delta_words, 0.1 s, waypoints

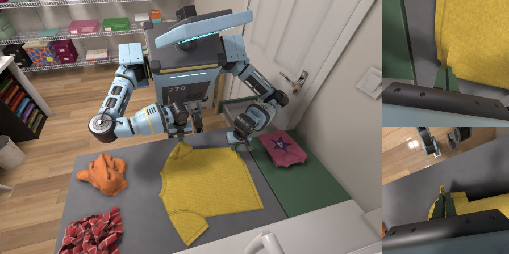R -51 722 592, -1 100 7, 99 0 12, 4. L 231 755 558, -2 100 9, -99 -1 -12, 5. Base. Camera 1553, 0 73 69, 100 0 0

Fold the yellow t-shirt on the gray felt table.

R right 5 up 34 near 38 tipaway 0 open 2 L right 2 up 16 near 18 tipaway 2 open 2 B500500500
